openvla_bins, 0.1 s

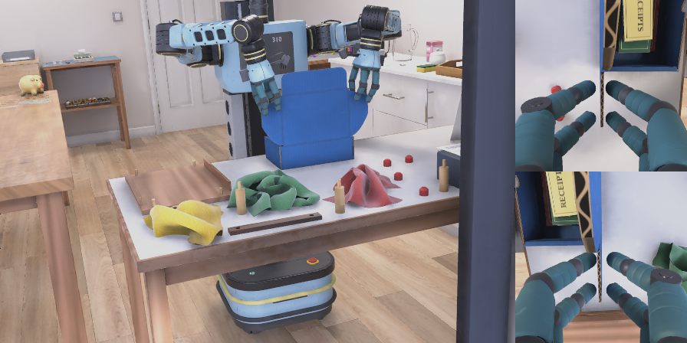R 33 -178 1678, 27 90 34, 26 27 -92, 9, tips 19 -12 131, 19 13 131, -19 13 131, -19 -13 131. L 298 -218 1744, -14 96 25, -26 -27 92, 9, tips 19 12 131, 19 -13 131, -19 -13 131, -19 13 131. Base. Camera 491, -7 -96 -28

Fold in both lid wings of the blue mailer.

128 128 128 128 128 128 0 128 129 128 128 127 128 128 127 128 128 129 128 128 129 128 128 128 128 0 128 127 128 128 129 128 128 129 128 128 127 128 128 128 128
